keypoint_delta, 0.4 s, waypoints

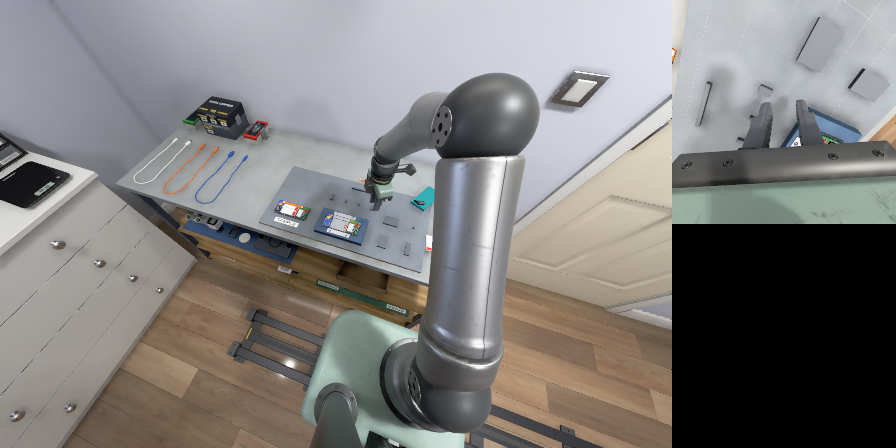R 134 634 483, -2 100 -4, 23 -4 -97, 26. Base. Camera 706, 0 85 53, 100 0 0

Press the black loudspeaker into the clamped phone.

R662503539503501494482498491 B500500500
